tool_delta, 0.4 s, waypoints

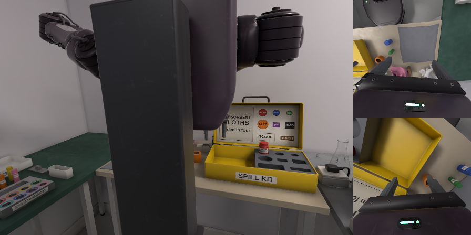R 171 300 872, 0 100 -1, -97 0 -25, 80. L -208 138 917, 0 100 0, -86 0 51, 110. Base. Camera 450, -1 22 98, 100 5 0

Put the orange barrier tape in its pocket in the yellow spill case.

R442565522500499474500 L500500500
